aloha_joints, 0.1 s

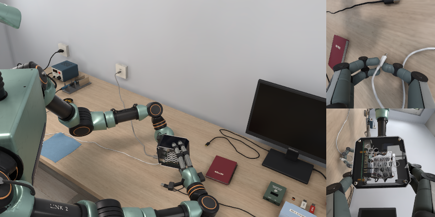R joints 40 -14 40 85 -88 -110, 565 133 188, -13 99 8, -17 -10 98, 98, tips 0 -58 146, 12 57 147, -12 57 147. L joints 21 24 74 54 -80 -32, 592 303 23, 31 -48 -82, -82 29 -49, 3, tips 0 11 129, 12 -10 130, -12 -8 129. Torso joints 662. Camera 318 -655 915, 19 82 -54, 98 -19 5
[0.363, 0.421, 1.298, 0.944, -1.403, -0.561, 0.02, 0.000, 0.011, 0.129, 0.012, -0.010, 0.130, -0.012, -0.008, 0.129, 0.696, -0.239, 0.691, 1.477, -1.530, -1.924, 0.78, 0.000, -0.058, 0.146, 0.012, 0.057, 0.147, -0.012, 0.057, 0.147, 0.662]

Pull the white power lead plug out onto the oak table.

[0.366, 0.429, 1.313, 0.950, -1.415, -0.550, 0.18, 0.000, 0.024, 0.131, 0.012, -0.022, 0.130, -0.012, -0.021, 0.130, 0.700, -0.238, 0.684, 1.480, -1.532, -1.925, 0.66, 0.000, -0.022, 0.144, 0.012, 0.026, 0.146, -0.012, 0.027, 0.146, 0.662]
